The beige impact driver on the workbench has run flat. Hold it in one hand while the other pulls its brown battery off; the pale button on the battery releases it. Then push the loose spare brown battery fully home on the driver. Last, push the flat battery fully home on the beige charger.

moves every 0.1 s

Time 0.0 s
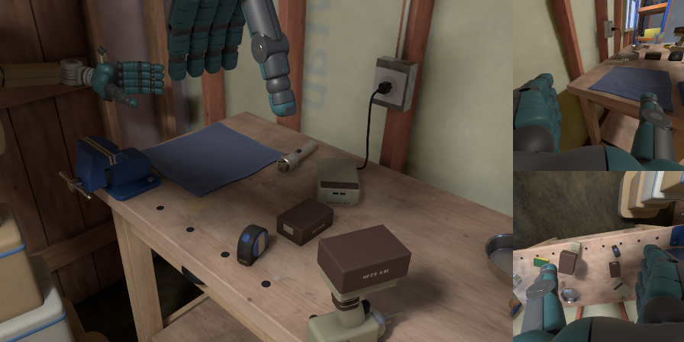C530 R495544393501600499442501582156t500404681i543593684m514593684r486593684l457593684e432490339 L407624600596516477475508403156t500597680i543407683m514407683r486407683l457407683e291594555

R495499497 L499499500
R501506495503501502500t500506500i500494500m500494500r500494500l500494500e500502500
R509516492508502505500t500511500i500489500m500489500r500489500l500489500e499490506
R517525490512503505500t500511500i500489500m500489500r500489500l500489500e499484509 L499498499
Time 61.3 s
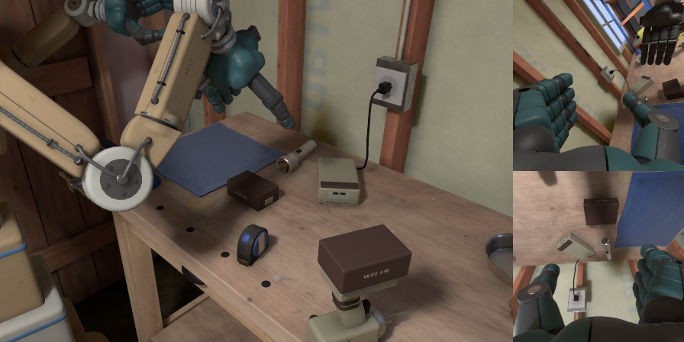C530 R499589481535585541430494571152t500409680i543587684m514587684r486587684l457587684e443589403 L440558563597501474480565427093t500561681i543443684m514443684r486443684l457443684e307596555

R491499517
hold
hold
hold
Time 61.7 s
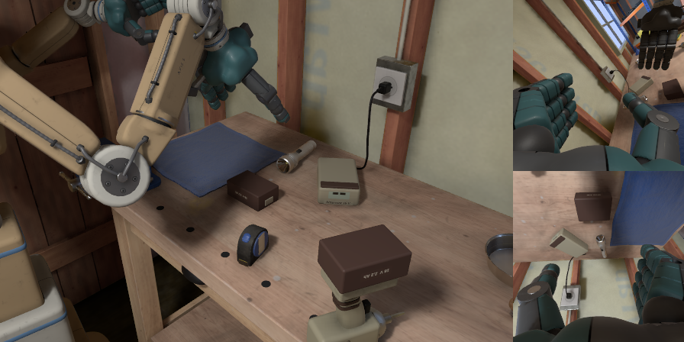C530 R497589486536584542429495571152t500409680i543587684m514587684r486587684l457587684e440592409 L440558563597500474480565427093t500561681i543443684m514443684r486443684l457443684e307596555

hold
hold
R500499499
R501499498
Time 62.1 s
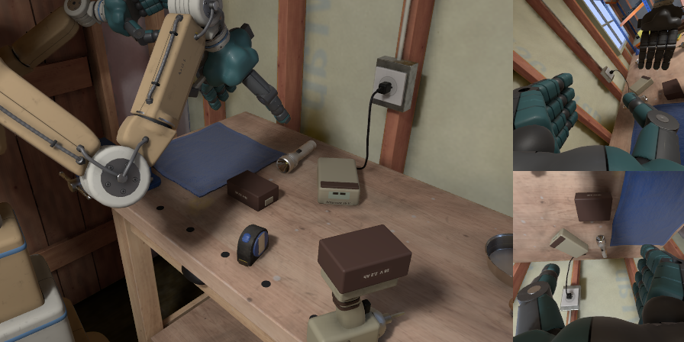C530 R497589485535584542429495571152t500409680i543587684m514587684r486587684l457587684e440592409 L440558563597500474480565427093t500561681i543443684m514443684r486443684l457443684e307596555

R501499498
hold
hold
hold
R499500499 L499500499
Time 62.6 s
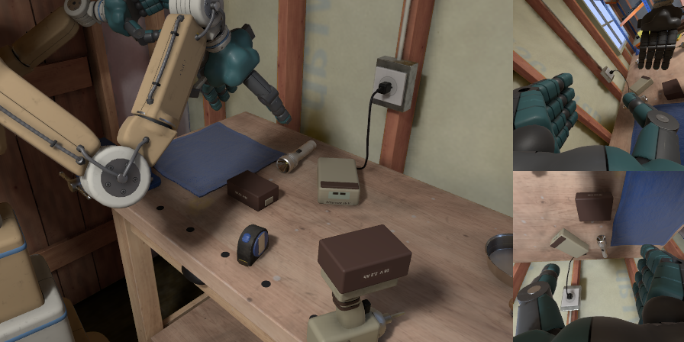C530 R498590485535584542429495571152t500409680i543587684m514587684r486587684l457587684e441591408 L440558563597500474480565427093t500561681i543443684m514443684r486443684l457443684e307596555

R499504499e500506502 L499505499e505506500
R499511499e501512502 L499511499e505513501
R499518499e501518502 L499517499e505519500
R499522499e499521502 L499521499e504522498
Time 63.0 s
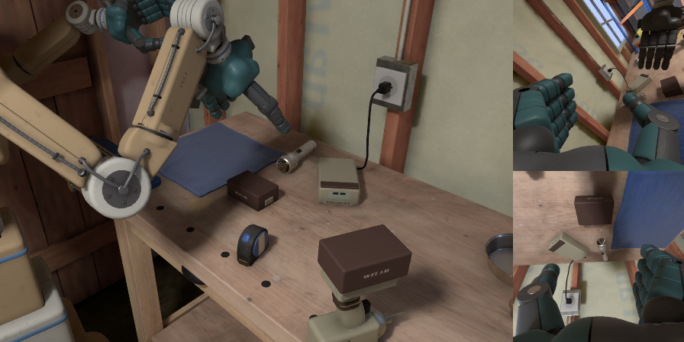C530 R498596485535584542429494571152t500409680i543587684m514587684r486587684l457587684e440597408 L440565563597501474480565427093t500561681i543443684m514443684r486443684l457443684e307601555

R499523499e498522502 L499523499e504523497
R499520499e500521502 L499521499e504521499
R499518499e501519502 L499518499e505520501
R499518499e502519502 L499518499e505520501
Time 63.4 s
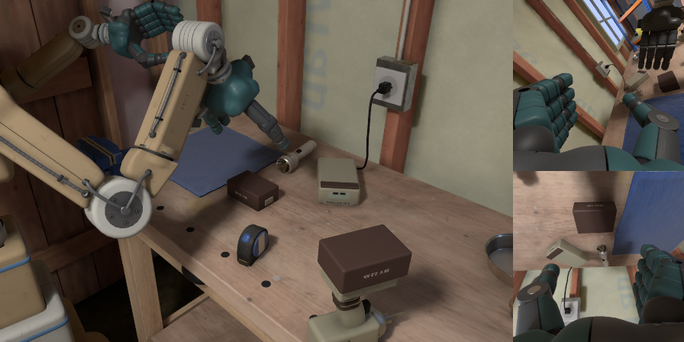C530 R498606485535584542429494571152t500409680i543587684m514587684r486587684l457587684e440606408 L440575563597500474480565427093t500561681i543443684m514443684r486443684l457443684e307611554

R500519499e502520502 L499518499e505521501
R500520499e501520502 L499520499e504521500
R499518499e502519502 L499518499e505520501
R499518499e502520502 L499518499e505520501
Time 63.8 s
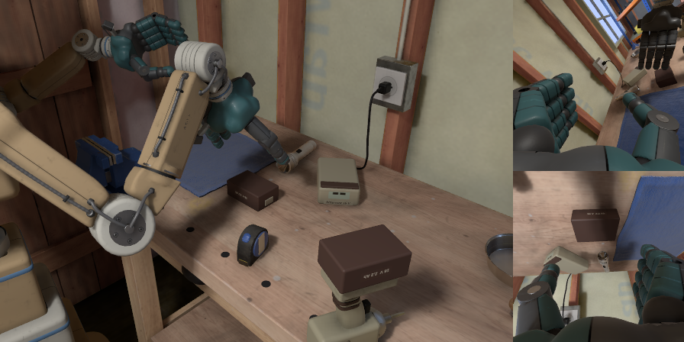C530 R498615485535584542429494571152t500409680i543587684m514587684r486587684l457587684e440615408 L440584563597500474480565427093t500561681i543443684m514443684r486443684l457443684e307620554

R499518499e502520502 L499518499e505521501
R499519499e501520502 L499519499e504521501
R499519499e502520502 L499519499e504521501
R499517499e503519502 L499516499e505520502
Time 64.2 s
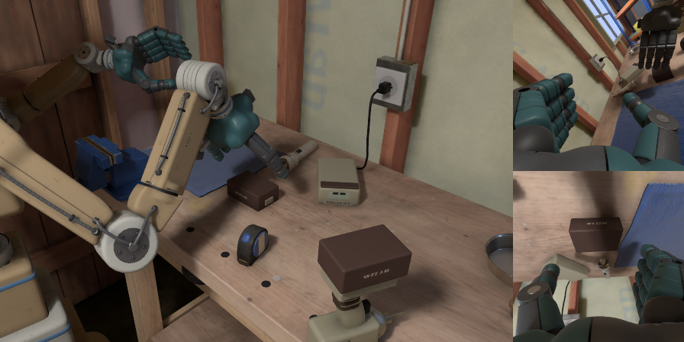C530 R498625485535584542429494571152t500409680i543587684m514587684r486587684l457587684e440625408 L440593563597501474480565427093t500561681i543443684m514443684r486443684l457443684e307629555

R499512499e506516502 L499512499e505518505
R500505499e505509502 L499505499e505511504
hold
hold
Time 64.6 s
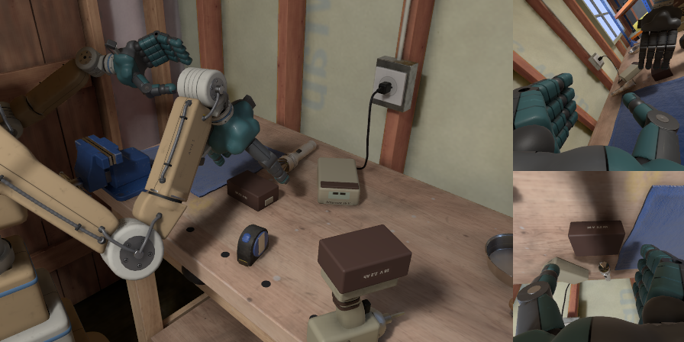C530 R498627485536583542429495571152t500409680i543587684m514587684r486587684l457587684e442629408 L440595563597500474480565427093t500561681i543443684m514443684r486443684l457443684e307633557

hold
hold
hold
R499517500500499500500t500506500i500494500m500494500r500494500l500494500
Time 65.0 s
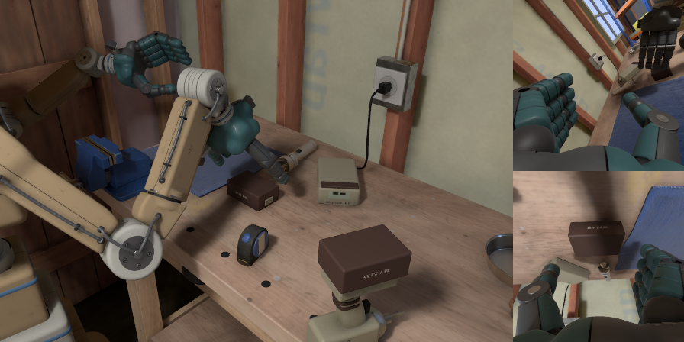C530 R498627485536583542429495570152t500410680i543587684m514587684r486587684l457587684e442629408 L440596563597500474480565427093t500561681i543443684m514443684r486443684l457443684e307633556

R499533500500499499500t500512500i500489500m500489500r500489500l500489500
R499536499t500512500i500488500m500488500r500488500l500488500
R499527498t500512500i500489500m500489500r500489500l500489500
R500514498t500511500i500489500m500489500r500489500l500489500
